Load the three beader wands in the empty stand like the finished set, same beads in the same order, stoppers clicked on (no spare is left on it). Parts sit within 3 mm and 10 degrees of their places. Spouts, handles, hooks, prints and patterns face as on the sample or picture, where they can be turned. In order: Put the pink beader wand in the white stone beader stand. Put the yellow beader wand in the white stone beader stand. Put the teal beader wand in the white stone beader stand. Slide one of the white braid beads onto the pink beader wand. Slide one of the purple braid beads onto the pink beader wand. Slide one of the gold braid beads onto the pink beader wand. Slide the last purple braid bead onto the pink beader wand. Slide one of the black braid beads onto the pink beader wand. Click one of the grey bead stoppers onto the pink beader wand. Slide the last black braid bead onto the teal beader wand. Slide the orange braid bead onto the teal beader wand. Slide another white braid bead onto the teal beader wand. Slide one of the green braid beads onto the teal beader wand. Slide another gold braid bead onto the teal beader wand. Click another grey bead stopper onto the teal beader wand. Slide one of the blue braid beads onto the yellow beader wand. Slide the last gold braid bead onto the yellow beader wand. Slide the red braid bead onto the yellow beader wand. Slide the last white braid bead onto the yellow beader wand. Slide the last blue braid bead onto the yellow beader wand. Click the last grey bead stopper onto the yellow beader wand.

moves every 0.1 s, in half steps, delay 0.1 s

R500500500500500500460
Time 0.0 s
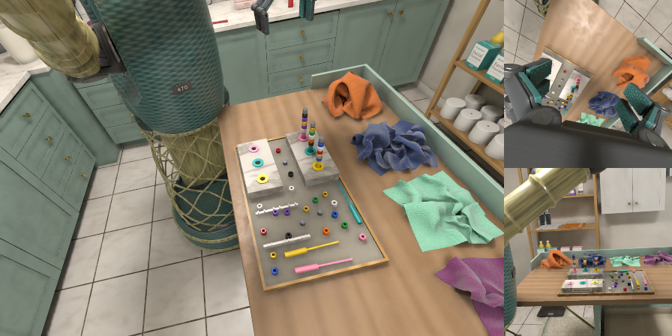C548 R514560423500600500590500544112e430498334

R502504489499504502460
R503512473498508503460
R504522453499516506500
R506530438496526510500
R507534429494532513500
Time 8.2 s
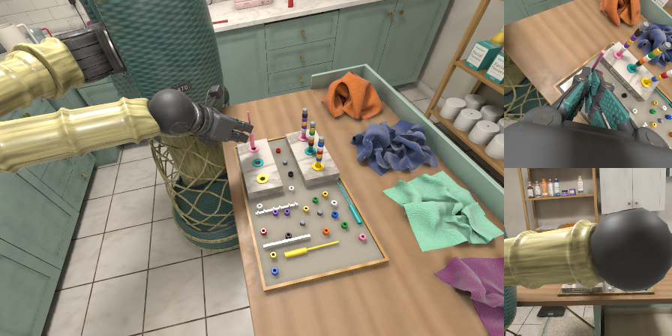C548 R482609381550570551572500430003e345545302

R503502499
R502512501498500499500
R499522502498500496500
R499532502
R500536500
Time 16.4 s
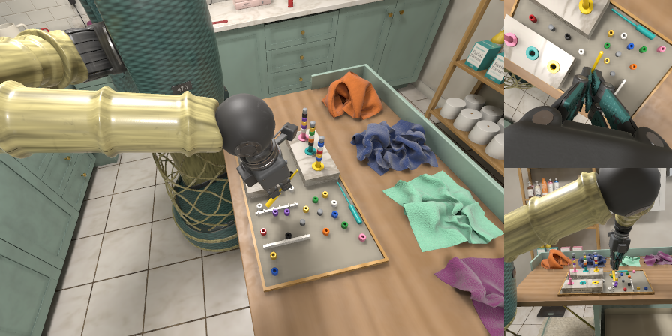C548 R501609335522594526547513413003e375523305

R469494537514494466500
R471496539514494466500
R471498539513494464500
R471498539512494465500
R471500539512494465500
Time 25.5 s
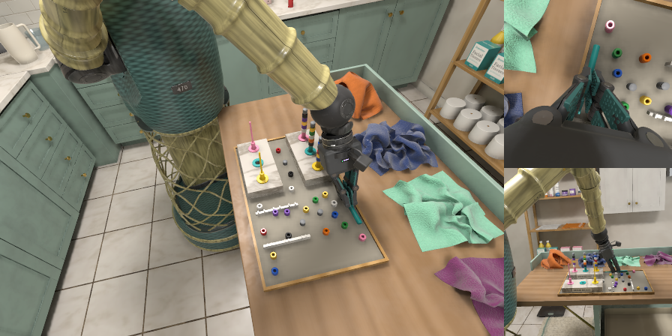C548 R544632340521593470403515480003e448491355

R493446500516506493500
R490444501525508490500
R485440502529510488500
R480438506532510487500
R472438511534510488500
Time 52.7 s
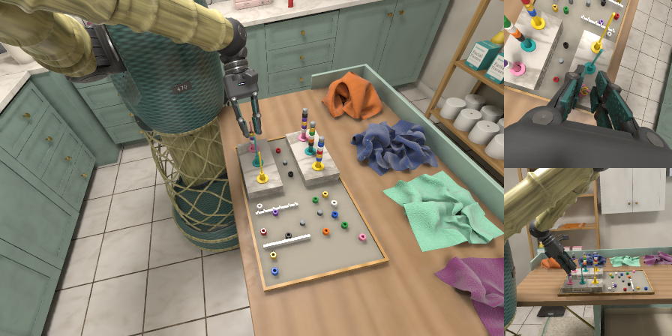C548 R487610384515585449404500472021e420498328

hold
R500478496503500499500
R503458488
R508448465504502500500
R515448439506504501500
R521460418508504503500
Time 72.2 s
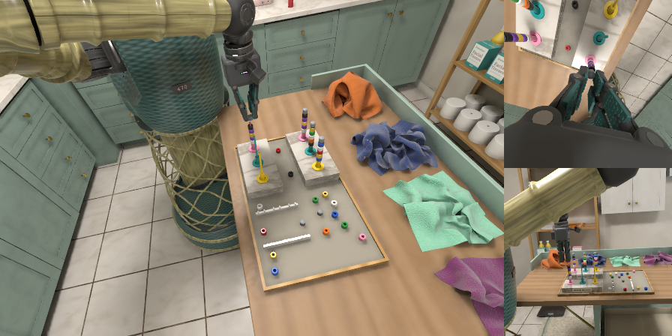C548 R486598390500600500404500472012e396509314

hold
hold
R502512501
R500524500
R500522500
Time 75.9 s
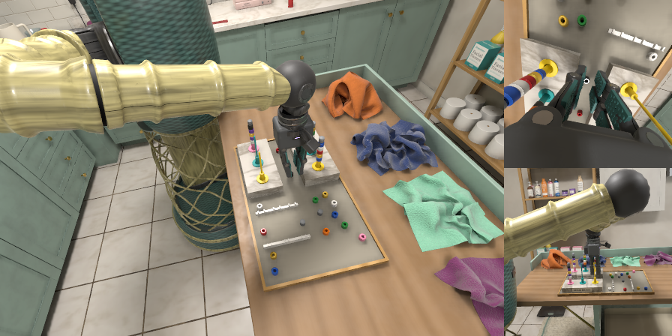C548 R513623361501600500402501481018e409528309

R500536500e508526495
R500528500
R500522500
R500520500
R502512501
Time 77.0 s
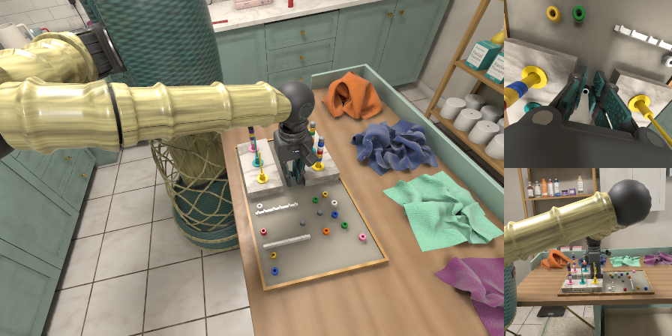C548 R513633360500600500402500481014e411533308

hold
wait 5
R498480499
R497458501500496500500
R490434505500490500500
R480420509500486500500
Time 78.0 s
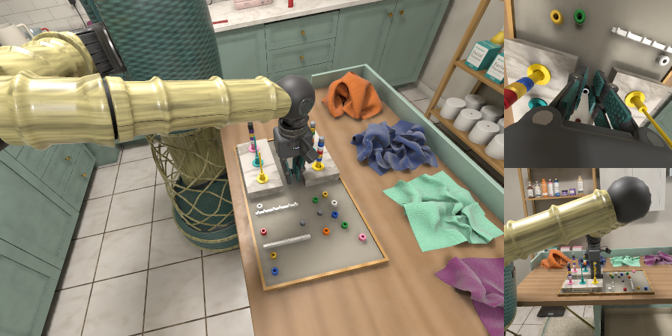C548 R513628360501600500402500480014e410531309

R469416511500484500500e458462499
R457420516500484500500
R445428520502484501500
R440434521501484503500
R444446522501486503500
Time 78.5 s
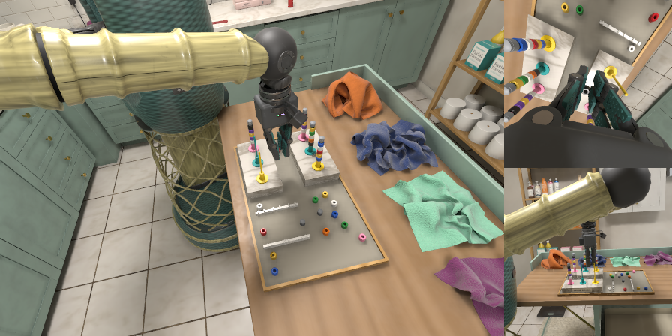C548 R503607364501600500406501466014e398520309

R453460518502488501500
R466482512502492501500
R480498506500494500500
R492502505
hold
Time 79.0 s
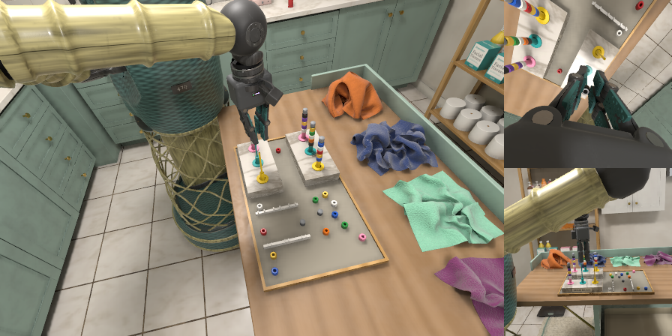C548 R491598368501600500410501456014e388515309

hold
hold
R500512500
R500526500e508516495
R500546500e513528491
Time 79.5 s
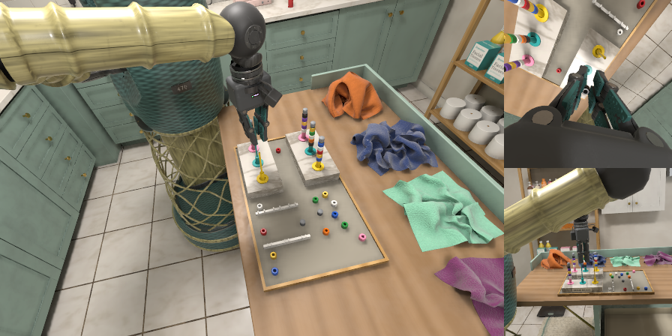C548 R491600368501600500410501456014e388515309

R500562500e515530491
R500568500e518534490
R502564501500500500500e518534490
R500546500e513526494
R500526500500500500510
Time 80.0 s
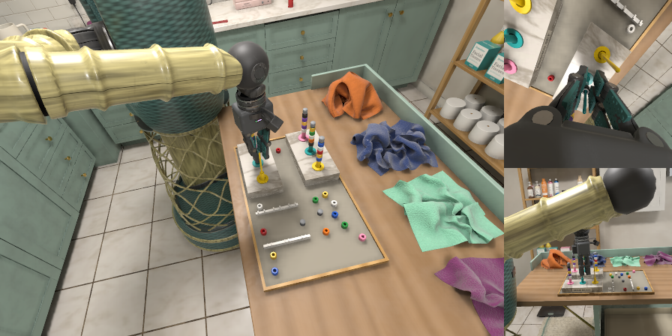C548 R491616368500600500410500456014e392524306

R500510500500500500507
hold
hold
hold
hold
R500476500
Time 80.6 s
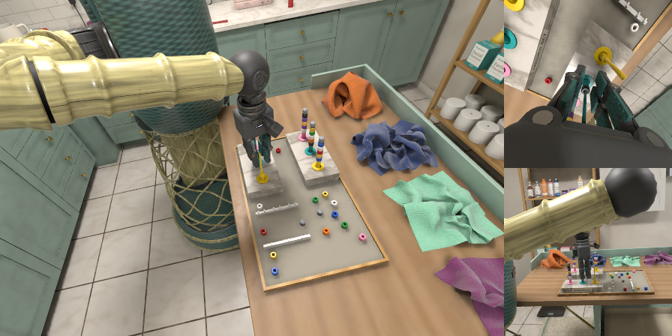C548 R491618368500600500410500456021e393526306

R500452500
R502428501500494500500
R504416498500488500500e482466510
R516414479500486500500e483474508
R530428460500486500500e491484506
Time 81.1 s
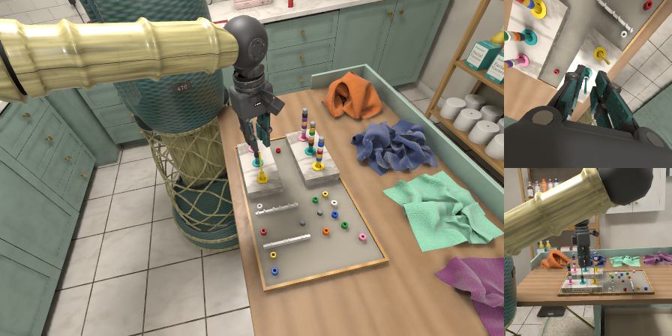C548 R492602367501600500413501451021e389518308

R545458439500486500500e506502501
R557488425499486502500e519516496
R560514420499486502500e529528492
R559530421500484500500e530536490
R556538422498484499500e531540491
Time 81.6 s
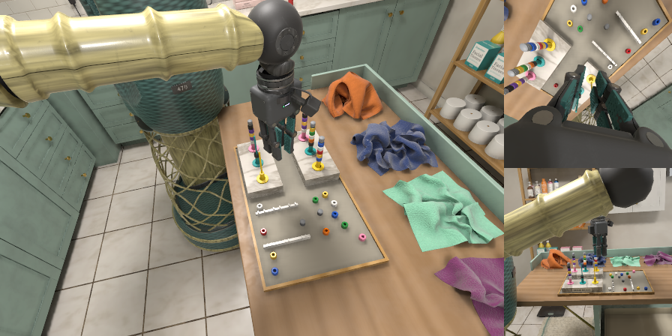C548 R506596349500600500420500440021e392520308

R554540425498486499500
R553544427498486499500
R552552429498486499500
R549562434498486499500
R543570442498486499500
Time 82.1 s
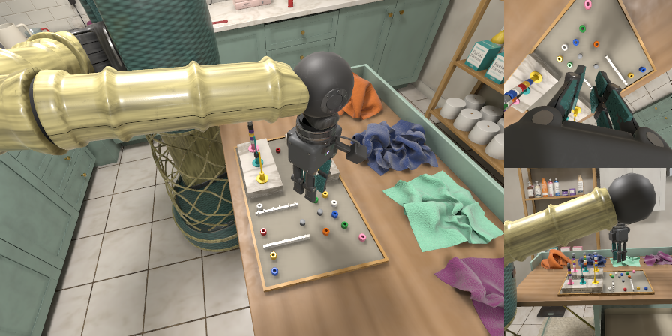C548 R520608329500600501429501429021e401531306

R528572463498486499500
R512570484498488499500
R503554495e506534494
R500536500498498499500e500524496
R499518502
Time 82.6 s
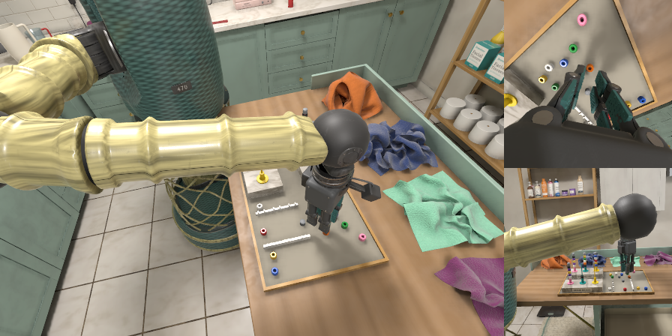C548 R525624322500600500436500423021e407542305

hold
hold
R500500500
R500504500
R500518500
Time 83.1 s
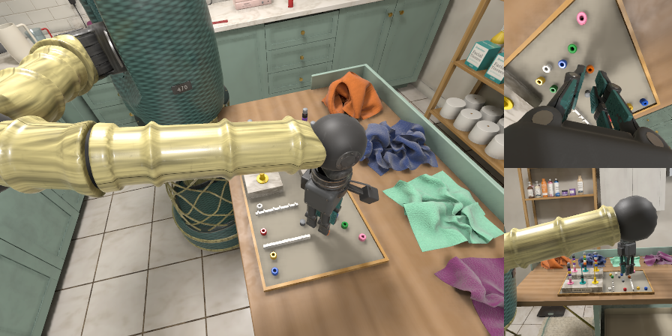C548 R525626322501600500437500423021e407543305

R502530501
R502532501
R500524500
R499512502
hold
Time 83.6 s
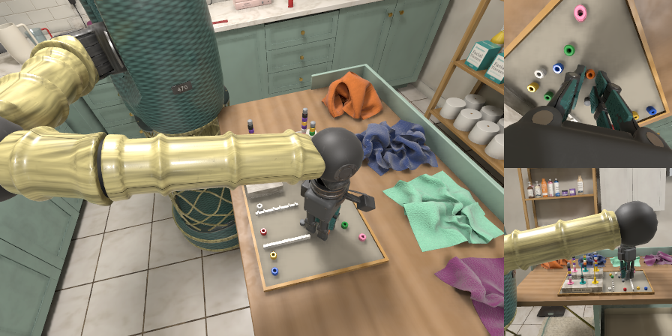C548 R525632322501600500437500423021e408546304

hold
R500500500500500500479
hold
hold
hold
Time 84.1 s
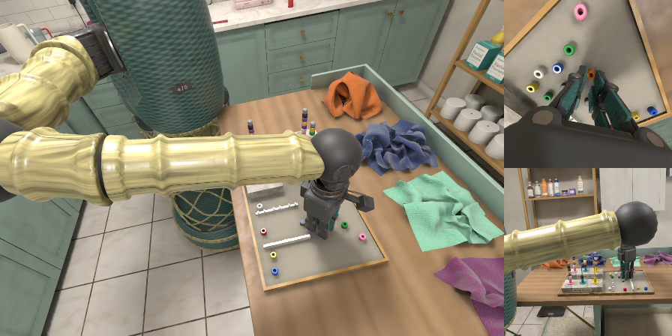C548 R525633322501600500437500423014e408547304

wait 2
R499476502500496500500
R498452503500494500500
R491428514500488500500
R481418526500482500500
R469418537500480500500e467458500
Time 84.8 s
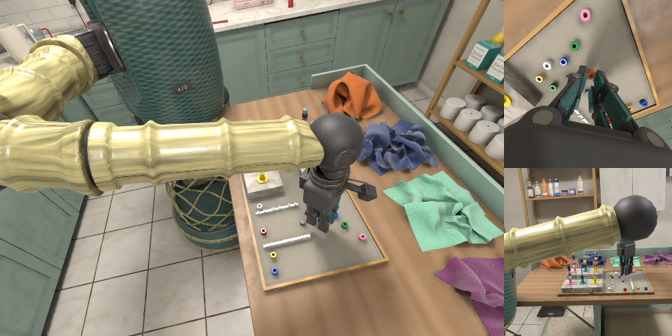C548 R524623323501600500441500419014e406542305

R461426551500478500500e465464499
R452438562501476503500e464464501
R447448569501478503500e464468501
R443458575501478503500
R440464576502478501500
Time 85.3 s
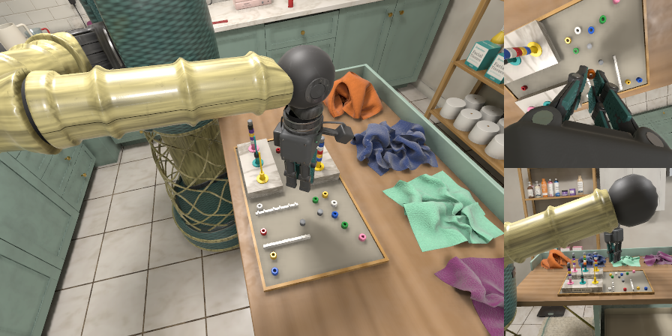C548 R513604338501600499459500409014e397531305

R439472578502478501500
R438476579502478501500
R440480580502476501500e474488500
R440484580501478503500e479492499
R445494569501480503500
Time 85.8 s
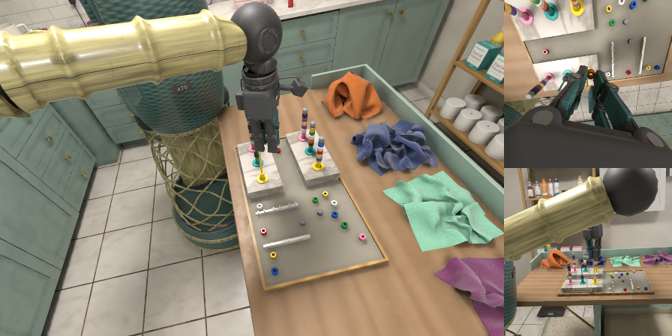C548 R496596359502600499479499402014e388524306

R455504557502484501500
R472514537502490501500
R488518519502494501500
R497514508502496501500
hold
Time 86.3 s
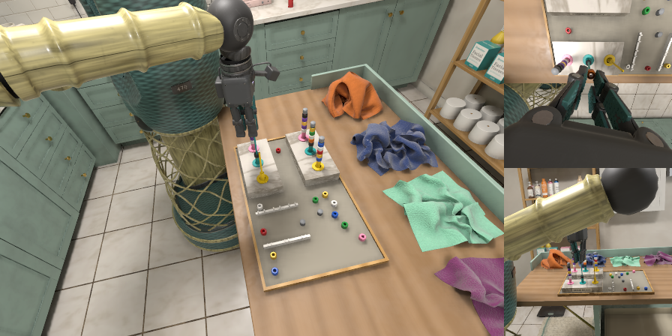C548 R486598371501600499492499400014e385523306

hold
hold
R501512498
R501524498
R500540500
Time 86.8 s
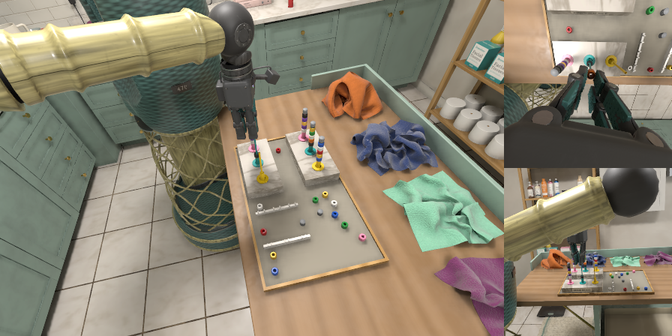C548 R486600372501600500493500400014e386524305

R500550500e510530492
R502554501e511534490
R500552500e510532492
R499538502e508522495
R500522500500500500510
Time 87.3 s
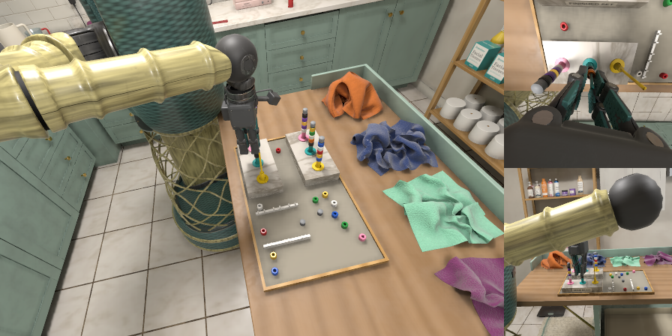C548 R486613372501600500493500400014e388532303

R500510500500500500507
hold
hold
hold
hold
R502474501
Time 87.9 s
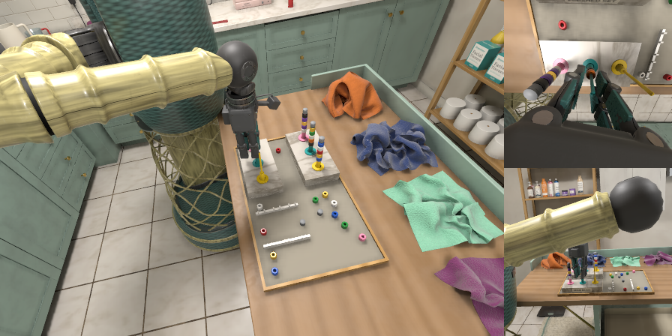C548 R486615372501600500493500400021e389533303

R502448501500498500500
R506422499500490500500
R514414492500480500500e491462511
R542436474500478500500e512484507
R572470458499478502500e540506504
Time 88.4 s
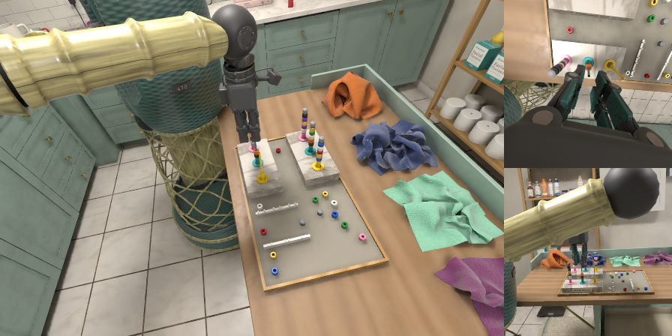C548 R488598370501600500503500400021e386525305

R586506450499476502500
R589530449500476500500
R583544451500478500500
R580552451498478499500
R582556452498478499500
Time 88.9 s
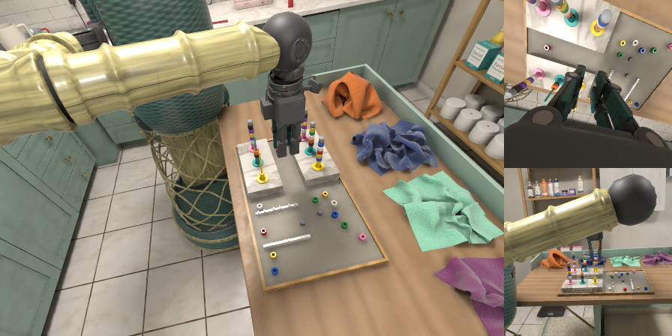C548 R511603357500600500524500403021e400531306

R582558452498478499500e556548505
R579558453498476499500e560556507
R576558454498476499500e557548510
R570554459499480497500
R558548468499484497500
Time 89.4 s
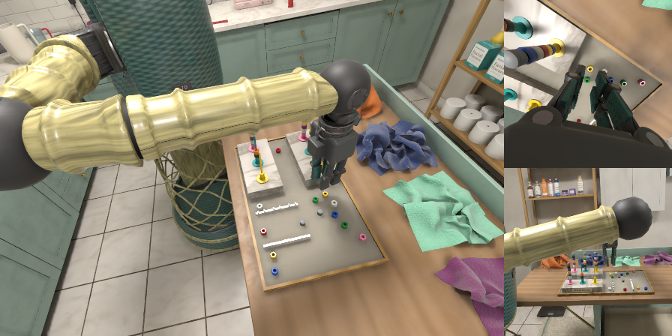C548 R533618344500600501544501410021e416544308

R535538477497488498500
R518528490497492498500
R507514497
hold
R500502500500500500500
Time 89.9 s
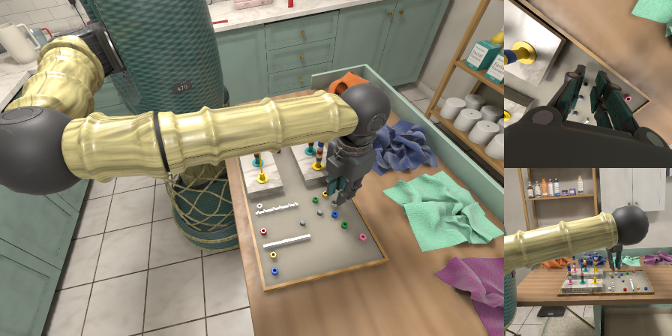C548 R540625340501600500551499414021e423550310

hold
R500502500
R500516500
R500532500
R500534500
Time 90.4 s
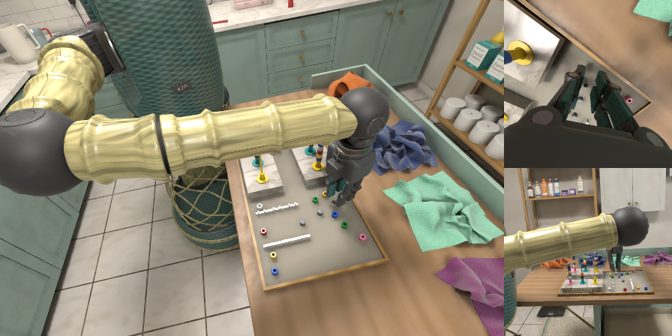C548 R540628340501600500551499414021e423551309

R500526500
hold
hold
R502500501500500500479
hold
